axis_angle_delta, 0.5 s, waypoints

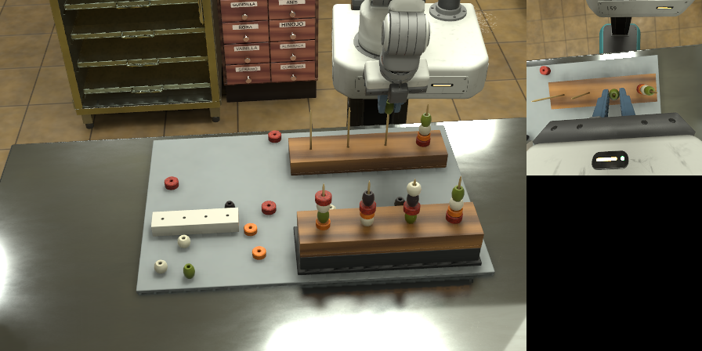R 418 -27 1040, -37 -3 -93, -10 100 0, 18. Camera 1651 -162 1930, -75 -7 -65, -6 100 -4

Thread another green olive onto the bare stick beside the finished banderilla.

position: 0.1 -0.1 -5.7; rotation: 0.00 -1.00 0.04 0.1; gripper: 1.6
